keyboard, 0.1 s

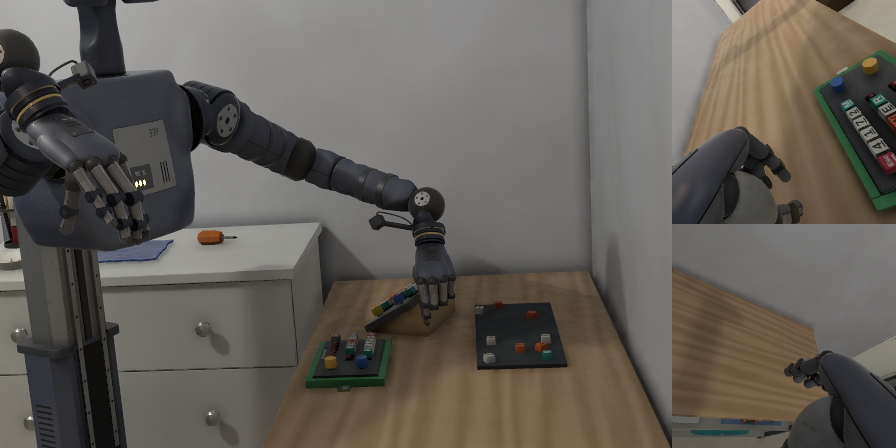R -286 233 1178, 0 100 0, 85 0 -52, 96, tips 15 -12 123, 21 106 124, 4 106 125, -13 107 122, -28 104 102. L 131 603 1943, -4 100 1, -3 -1 100, 11, tips 15 -28 125, 16 -65 126, 6 -43 74, -10 -40 66, -22 -39 59. Base. Camera 675, -2 21 98, 100 7 0

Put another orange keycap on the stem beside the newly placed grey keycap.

L> d20 w7 q11 x1
